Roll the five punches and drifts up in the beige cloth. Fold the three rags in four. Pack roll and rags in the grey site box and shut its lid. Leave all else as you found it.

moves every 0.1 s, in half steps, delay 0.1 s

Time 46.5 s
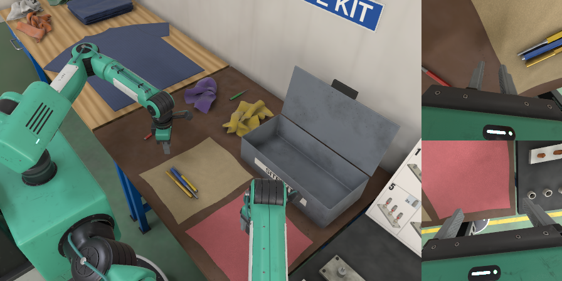C545 R530711366501600500563500422110e516672274 L454738478500600500506500400028e379674532

L469498547500464500500
L470500544500466500500e449498507
L472500543500466500500e454494503
L471498541500466500500
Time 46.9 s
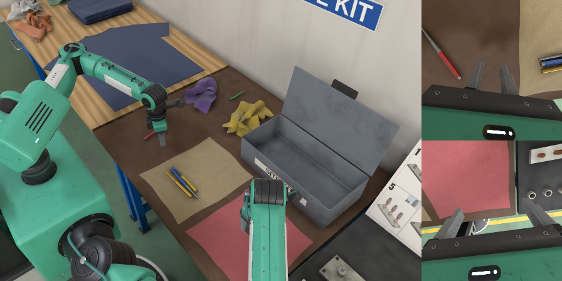C545 R530711366501600500563500422110e516671274 L449738487500600500530500405031e370675534

L473498541500466500500
L474498538500468500504
L473500536500470500500
L477498535500472500500
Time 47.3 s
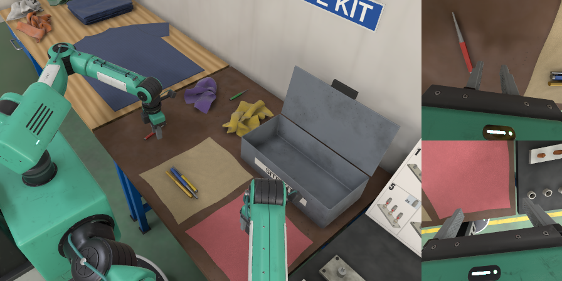C545 R530711366501600500563500422110e516672275 L442738497500600500556500417035e357675534

L478498532502474499500
L481498527502478499500
L482498524500480500500
L485498523500482500500
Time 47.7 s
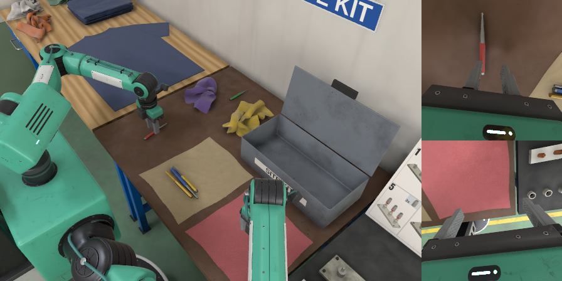C545 R529711366501600500563500422110e516672275 L439738503500600500568500427035e352676534

L488500518500486500500
L490500513500488500500
L491498510500492500500
L494498507500496500500
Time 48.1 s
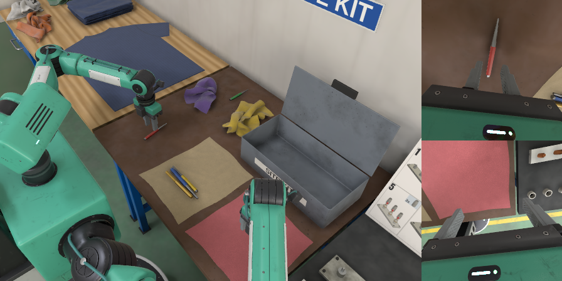C545 R530711366501600500563500422110e516672275 L436738506500600500576500435035e348676533

hold
hold
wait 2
L499504498
L500512500
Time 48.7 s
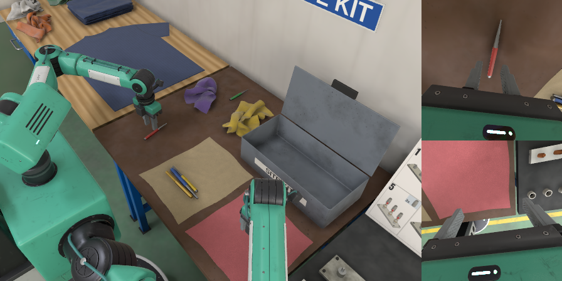C545 R529711366501600500563500422110e516672275 L436738507500600500576500435035e347676533

L500520500e503498501
L500526500e507502502
L502528499
L502530499501500497497
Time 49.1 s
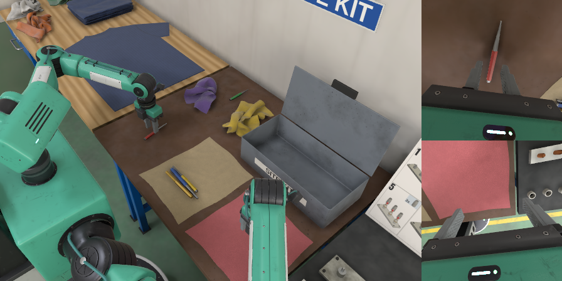C545 R530711366501600500563500422110e516671275 L437743507499600500576500435035e348677533

L499524498
L497514499
L498506501
hold
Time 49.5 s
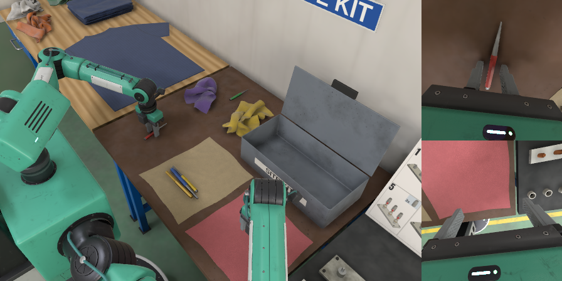C545 R529711366501600500563500422110e516671274 L437748507500600500576500435032e348679534

hold
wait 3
L499498498500500500492
hold
hold
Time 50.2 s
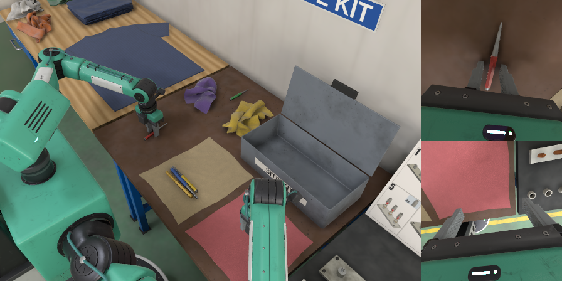C545 R529711366501600500563500422110e516671274 L437748507500600500576500435024e348679534

hold
L497498499500500500486
hold
L497498499500500500497
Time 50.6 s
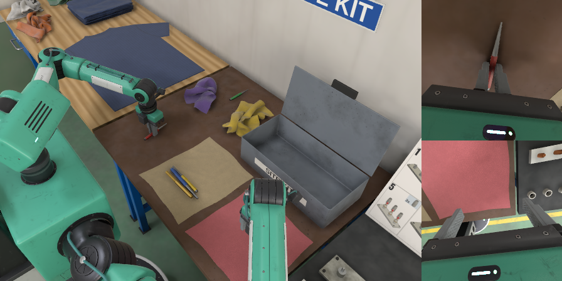C545 R530711366501600500563500422110e516671274 L437748507500600500576500435011e348679534

hold
L498498501500500500494
L498498501500500500494
L499498498500500500495
L499498498
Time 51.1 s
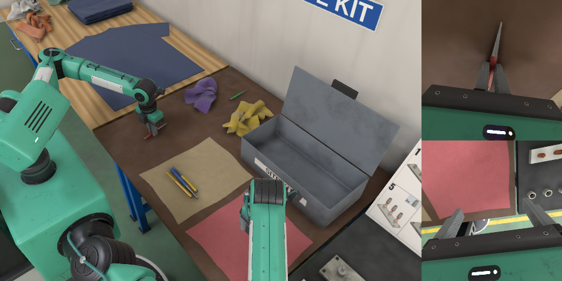C545 R529711366501600500563500422110e516671274 L437748507500600500576500435011e348679534

hold
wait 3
L499478496500504500500
L502458493500506500500
L506452487500510500500
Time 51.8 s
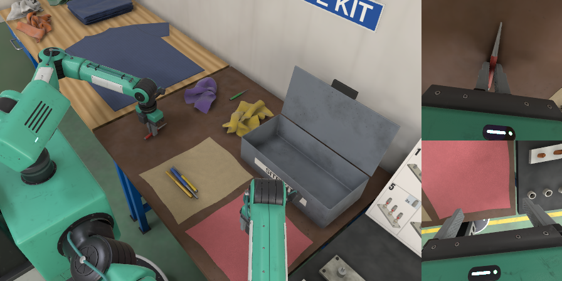C545 R530711366501600500563500422110e516671274 L437746507500600500575500434011e348679534

L507458484500514500500
L509472484500516500500
L507490480500516500500
L510498477500520500500e524494501
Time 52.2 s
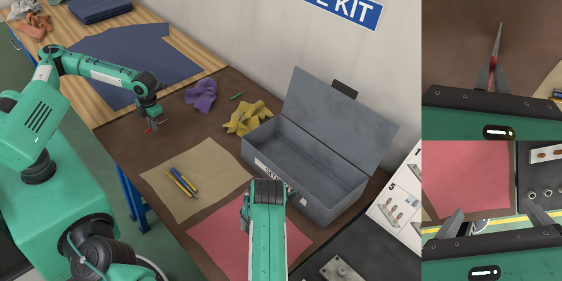C545 R529711366501600500563500422110e516671274 L439738504500600500569500427011e350676534

L513498473500522500500e529492502
L514498469500524500500
L515498466500528500500
L514498464500528500500
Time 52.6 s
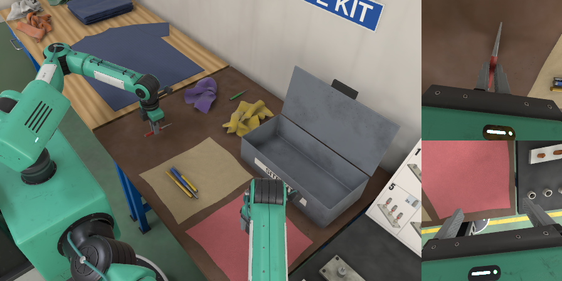C545 R530711366501600500563500422110e516671274 L442738498500600500556500417011e356675534

L516498464500530500500
L519498460500532500500
L520498458500532500500
L519498456499534498500e543494496
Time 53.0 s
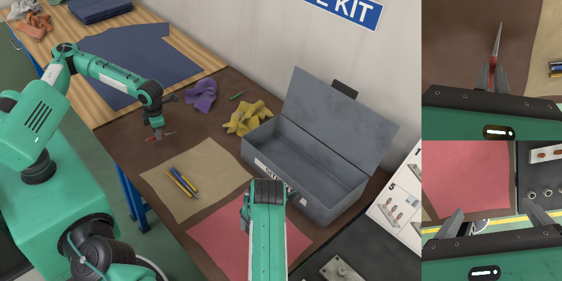C545 R530711366501600500563500422110e516671274 L446738490500600500535500406011e364675534

L518498454499536498500
L520498453500538500500
L521496455500536500500
L521498455500536500500
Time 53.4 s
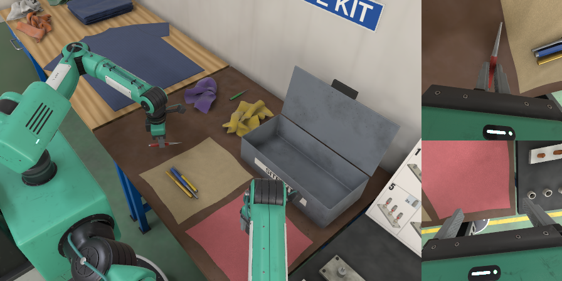C545 R530711366501600500563500422110e516672274 L450737479500600500507500400011e374674533

L520498453500536500500
L520498453500536500500
L520498453500536500500
L519498456500534500500e550492485
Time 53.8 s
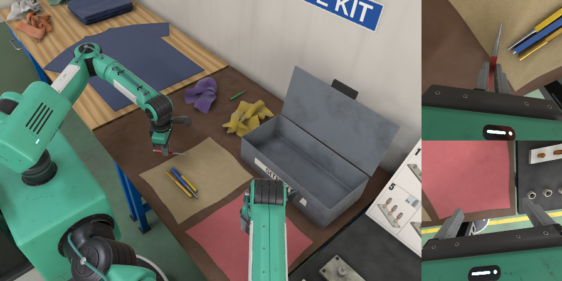C545 R530711366501600500563500422110e516672274 L455737469500600500479500402011e386674531

L517498457500534500500
L518498458499532498500
L518498458499530498500
L517498461500530500500
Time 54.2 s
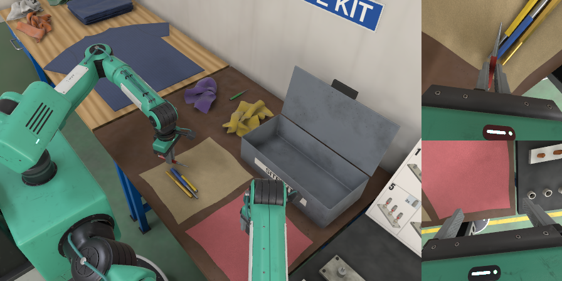C545 R530711366501600500563500422110e516672274 L460737459500600500455500411011e396673527

L516498464500528500500
L515498468500524500500
L514498471500524500500
L511498472500520500500
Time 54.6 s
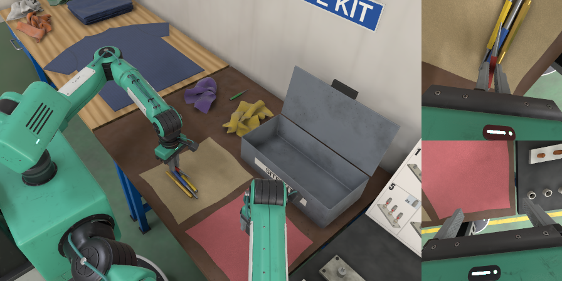C545 R530711366501600500563500422110e516672274 L464737451500600500437500423011e405673523

L509498475500516500500
L509498479499514498500
L507502484499512498500
L506514487500510500500
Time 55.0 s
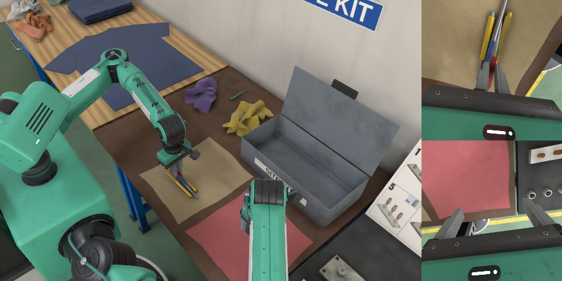C545 R530711366501600500563500422110e516672274 L467737445500600500427500432011e411674520

L505526490500508500500
L503532492500506500500
L500530496
L499516498
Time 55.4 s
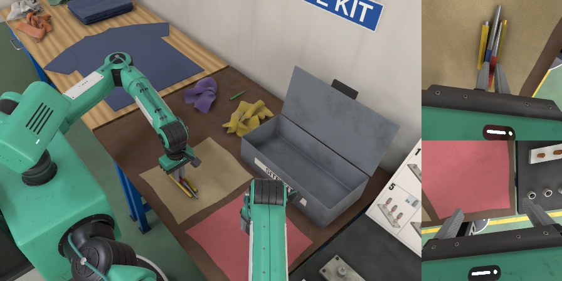C545 R530711366501600500563500422110e516671275 L468744443499600500422499437011e414678518

hold
L497498499
hold
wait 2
L496498501500502500510
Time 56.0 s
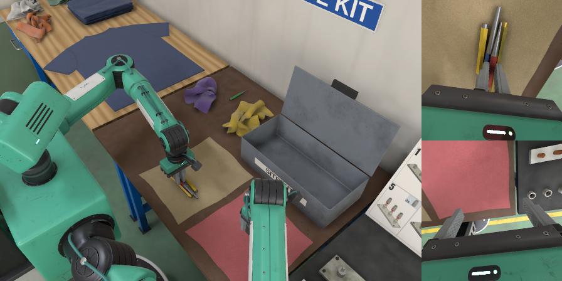C545 R530711366501600500563500422110e516671274 L469745442500600500422500437011e415678518

L496498501500502500503
hold
L497500499500500500505
Le502494499
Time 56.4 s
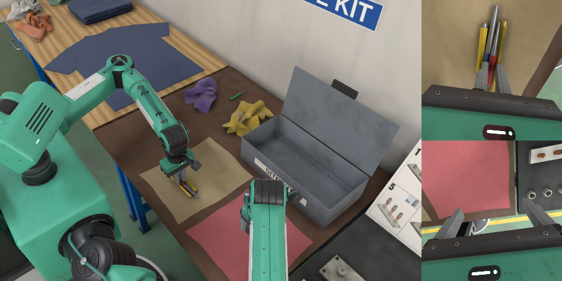C545 R530711366501600500563500422110e516671274 L469745442499600500422499438017e415678518

L498498501
hold
hold
hold
hold
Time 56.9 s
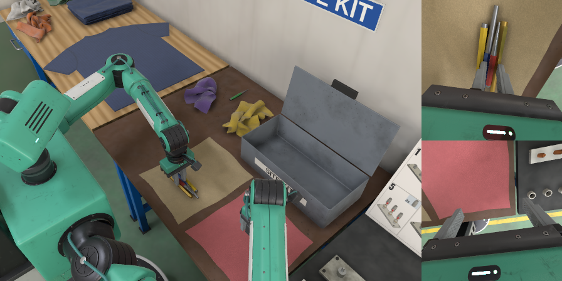C545 R530711366500600500563500422110e516671274 L469745443499600500422499438019e415677518

L496480501499498498500
L497462503
L496454506500496500500
L495454510500494500500
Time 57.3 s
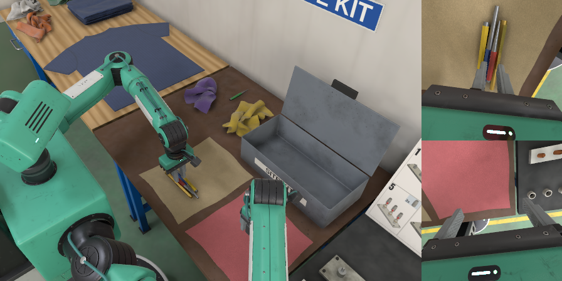C545 R530711366501600500563500422110e516671274 L468738443500600500423500436019e413674518

L497462520502490499500
L499470530502488499500
L501478545501484497500
L503480557503478497500
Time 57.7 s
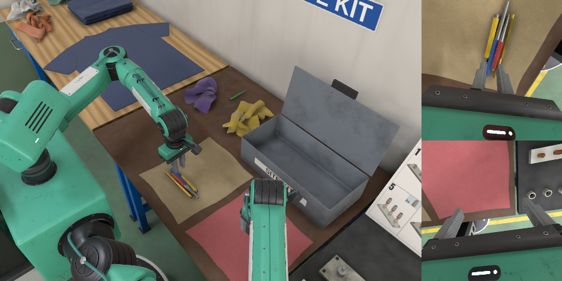C545 R530711366501600500563500422110e516671274 L469732448500600501428501431019e410671520

L506478569502474495500
L507478579502474495500
L508482587504470494500e450488520
L511484593503468492500e449488518
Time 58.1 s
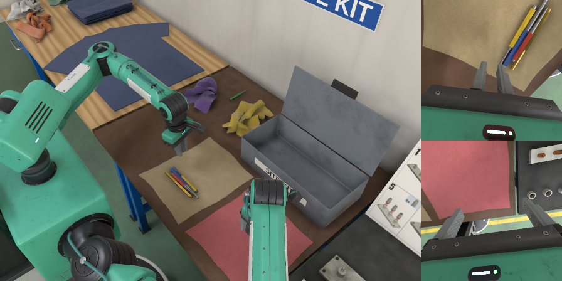C545 R530711366501600500563500422110e516671274 L471728465504600503443504418019e400669525

L515484597503466492500
L516484601503464492500
L518488600503466490500
L519488598503466490500
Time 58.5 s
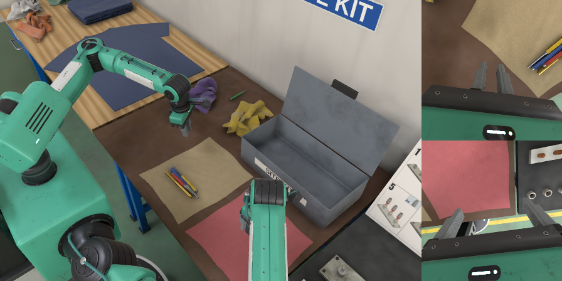C545 R530711366501600500563500422110e516671274 L475725487508599507467509406019e390668529

L523490596503466490500
L525492591503468490500e484498504
L527494586502468488500
L529494579502470488500
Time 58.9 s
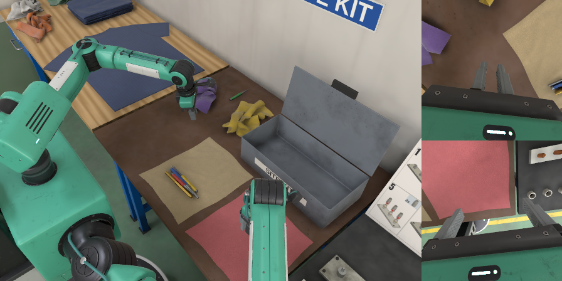C545 R530711366501600500563500422110e516671274 L482723510514598511496512401019e384668530

L531498567503474490500
L536500563503476490503
L543504565500474489500
L545508566501474487500e529506493
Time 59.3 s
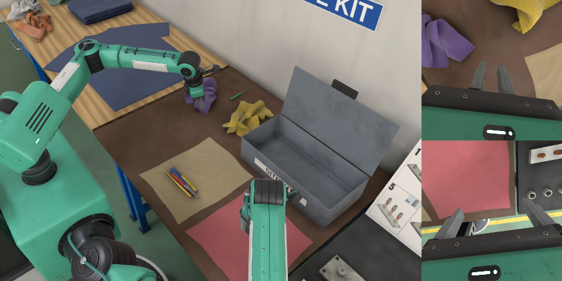C545 R530711366501600500563500422110e516671274 L489723523518597515515512402022e386670530

L548514567501474487500
L553516569501472487505
L556520570500472485500
L555520569500474485503
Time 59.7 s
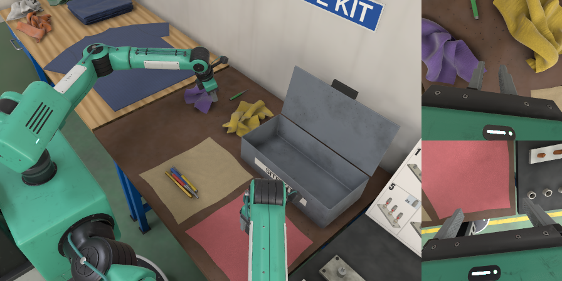C545 R530711366501600500563500422110e515672274 L501727539523595519536510407027e393673528

L552522566499476486500e555520481
L549522560499478487503e553520477
L548520556501478487500e552524475
L543518550499480487500e554522472
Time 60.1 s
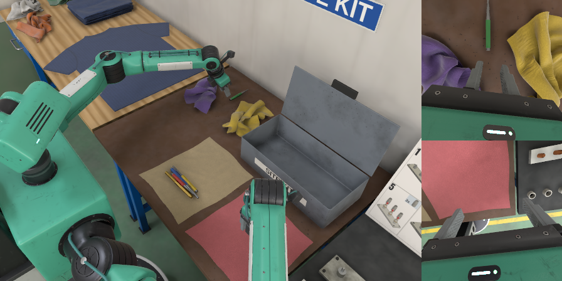C545 R530711366501600500563500422110e515671274 L515733555529593524555504417033e406678523

L536518542500484489500e552522473
L530514533501488491503e545516473
L521508522500492494500
L512504515500494496500
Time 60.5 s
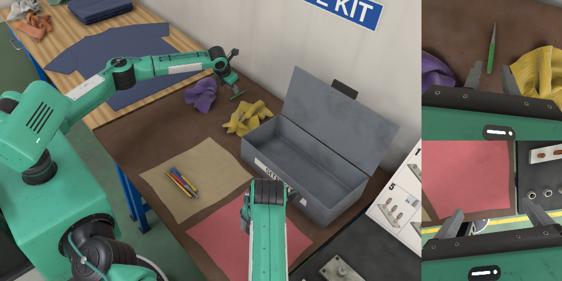C545 R530711366501600500563500422110e515671274 L522736562532591526563499423036e415682517

hold
hold
hold
hold
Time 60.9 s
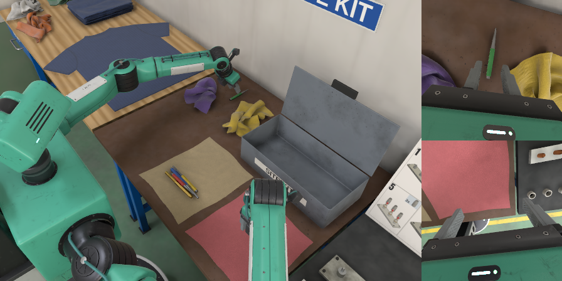C545 R530711366501600500563500422110e515671274 L522737563533591527565499424036e416682517

hold
L501504502499500498500
L501510504499500498497
L504518505
L505524507
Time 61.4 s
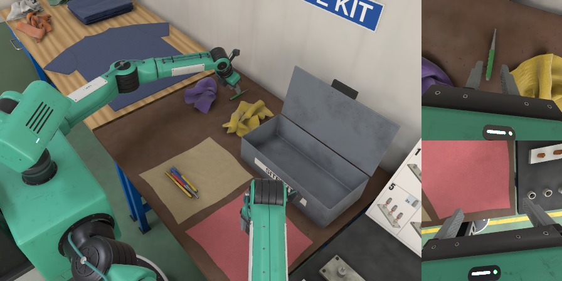C545 R530711366501600500563500422110e515671274 L523738564533590526565499424033e417683516

L506528509
L506526509
L504518505499500498500
L501512502
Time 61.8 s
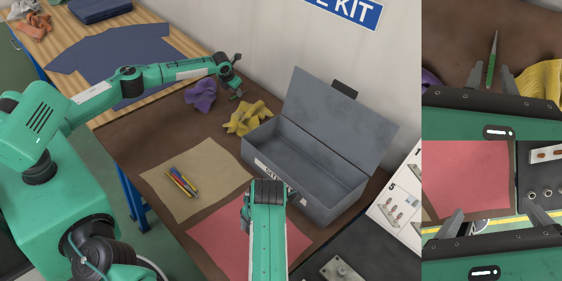C545 R530711366501600500563500422110e515671274 L525744566533591526564498424033e421687513

L497506503
L496500501500500500500
hold
hold
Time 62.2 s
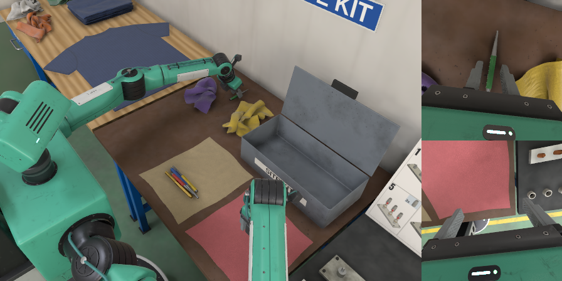C545 R530711366501600500563500422110e515671274 L526746566534591526564498424033e423688512

hold
hold
L497496497
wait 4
L496500500
L496502500
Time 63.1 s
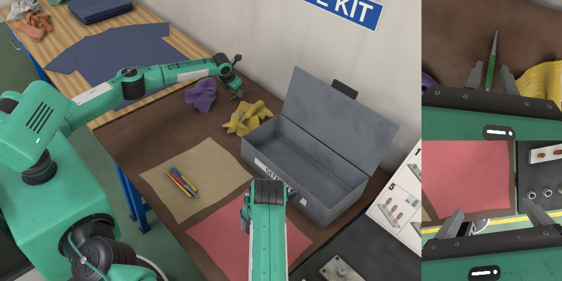C545 R530711366501600500563500422110e515671274 L526746566534591526564498424033e423688512

L496502500
L497502497
L497504497
L496504500
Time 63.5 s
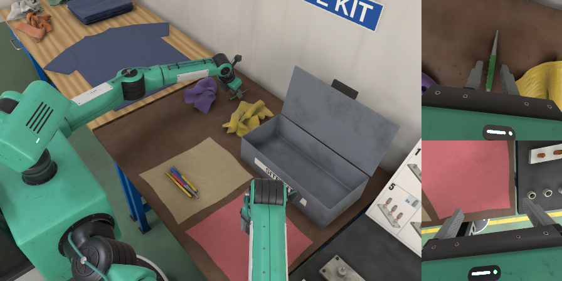C545 R530711366501600500563500422110e515671274 L526747566534591526564498424033e423688512

hold
L497500499
hold
hold
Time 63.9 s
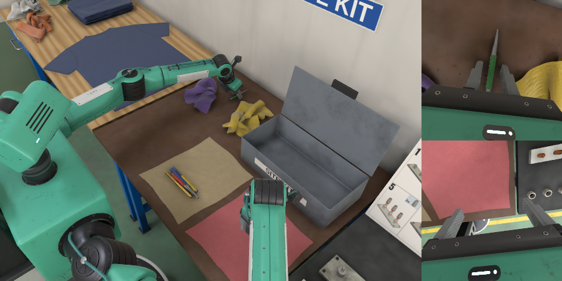C545 R530711366501600500563500422110e515671274 L526747566534591526564498424033e423689511

hold
L496496500500500500491
hold
hold
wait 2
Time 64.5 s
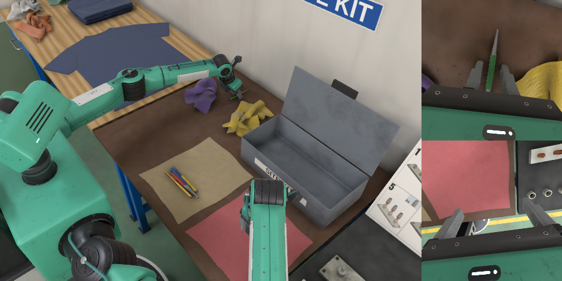C545 R530711366501600500563500422110e515671274 L526747566533591526564498423033e423689511

hold
hold
hold
L495498498500500500485
hold
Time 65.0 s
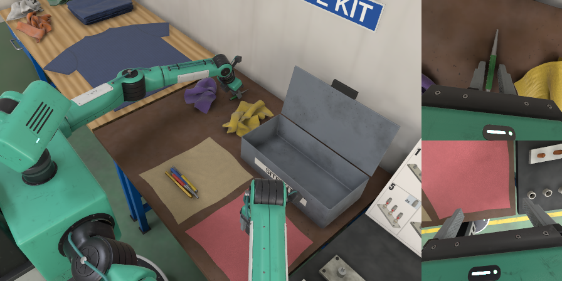C545 R530711366501600500563500422110e515671274 L526747566533591526564498423024e423689511

hold
L497496499
L497496499500500500494
L497496499499500498494
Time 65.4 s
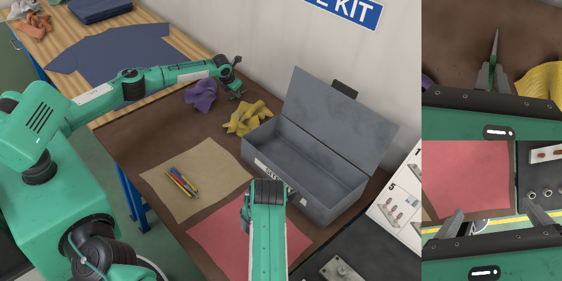C545 R530711366501600500563500422110e515671274 L526747566533591526564498423011e423689511

L496496500499500498495
L496498500
hold
hold
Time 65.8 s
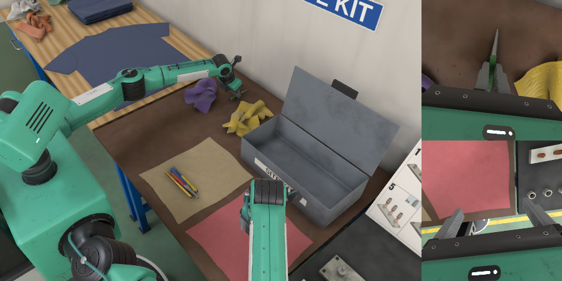C545 R530711366501600500563500422110e515671274 L526747566534591525564498423011e423689511

hold
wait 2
L492478497
L489456494503500501500
L484438491
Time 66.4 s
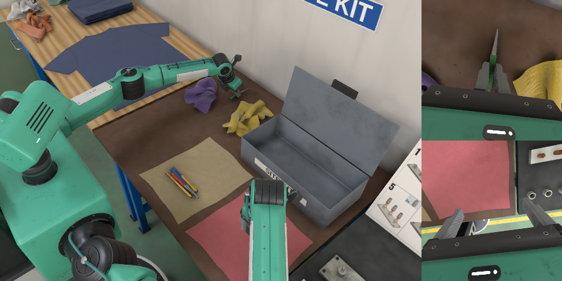C545 R530711366500600500563500422110e515671274 L525744566534590526564498423011e422688512

L480434487e476462520
L476444482500502500500
L473460476498504501500
L465472466498510501500
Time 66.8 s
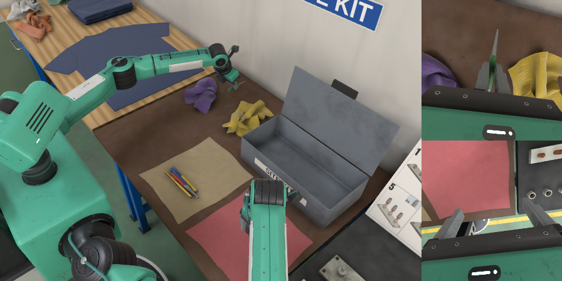C545 R530711366501600500563500422110e515671274 L520731562533591526563499423011e412679519

L459476456498514501500
L450478444498518501500
L446480433499522503500e434490528
L440480425499526503500e429488526
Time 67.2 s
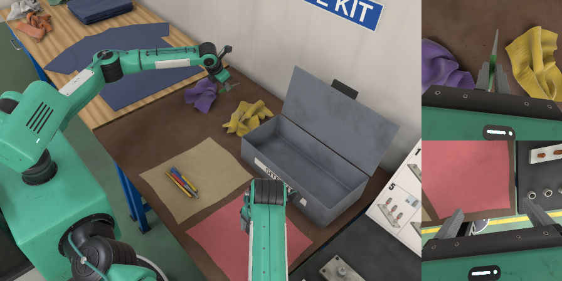C545 R530711366500600500563500422110e515671274 L512727552535591522554499416011e401677525

L441482420498530501500e432492523
L439486416498532501500e436494519
L438488415498532501500
L441490416500532500500
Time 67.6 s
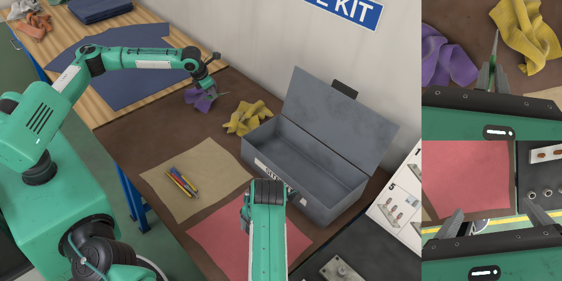C545 R530711366501600500563500422110e515672274 L499724534539591513534499406011e385675531

L445494416500532500500
L452496422500530500500
L458498426501530502500e474500504
L462500425501530502500e479496502
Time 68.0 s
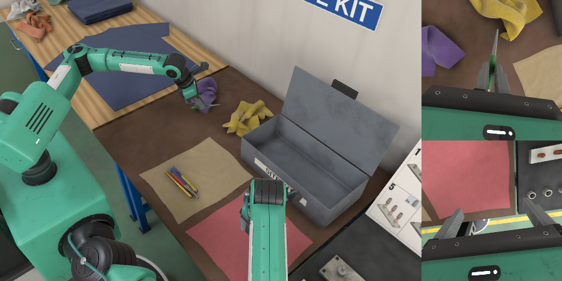C545 R530711366501600500563500422110e515672274 L487723517541591505511500401011e374676533

L465502423501530502500e486498501
L469504416501532502500
L472506412501534502500
L473510410501536502500
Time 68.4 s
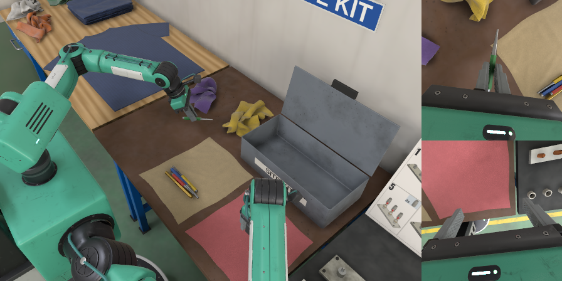C545 R530711366501600500563500422110e516672274 L480723499540591496487501401011e370675534

L475510409500538500500
L476512406500538500500e517506500
Re503498503 L479512407498536501500e528502493
L481514409498536501500
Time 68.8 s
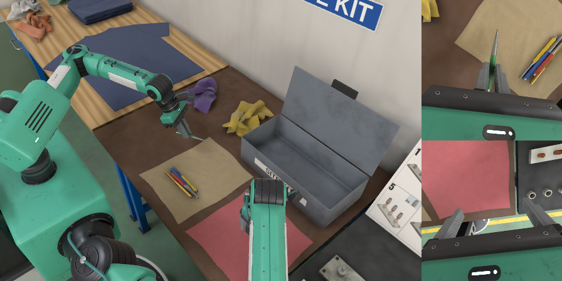C545 R530711366501600500563500422110e516671274 L474726478537592485460501408011e372677533

L483516414498534501500
L487514419497534499500
L490516425499532496500
L491518433499526496500
